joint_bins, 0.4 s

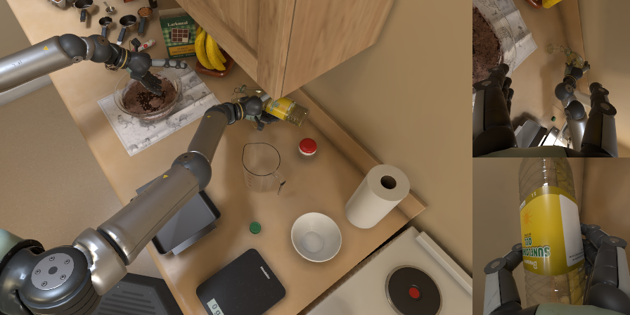R joints 73 29 -107 36 -19 -61 -49, 812 -566 112, 53 -83 -20, -18 12 -98, 63, tips 0 -40 144, 23 44 146, 0 41 146, -23 32 146. L joints 98 -5 -112 43 -27 27 -98, 761 -196 237, 30 -68 -67, 5 -69 72, 126, tips 0 76 145, 23 -74 147, 0 -74 147, -23 -74 147. Torso joints 835. Camera 40 -561 1044, 49 10 -87, 17 -98 -2

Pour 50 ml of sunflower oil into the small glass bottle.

128 128 128 128 128 128 128 98 128 128 128 128 128 128 128 128 128 128 128 128 128 128 128 128 128 128 128 255 128 128 128 128 128 128 128 128 128 128 128 128 128
